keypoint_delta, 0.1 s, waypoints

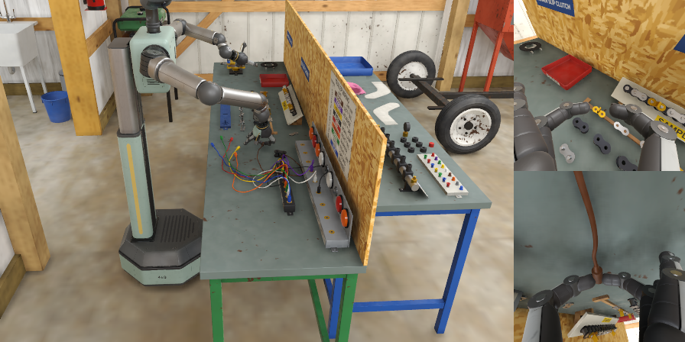R 38 1037 2113, 5 89 46, -95 -9 28, 7, tips 0 -14 128, 23 90 139, 0 11 131, -23 90 139. L -15 830 2804, 70 47 54, 61 -1 -79, 25, tips 0 23 129, 23 -102 129, 0 -20 131, -23 -103 129. Base. Camera 1057, 0 49 87, 100 0 0

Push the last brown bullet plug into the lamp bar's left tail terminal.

R501465500492498503506500499t500511493i500489506m500482488r500492505 L500500500502500497497500504t500500500i500500500m500500500r500500500
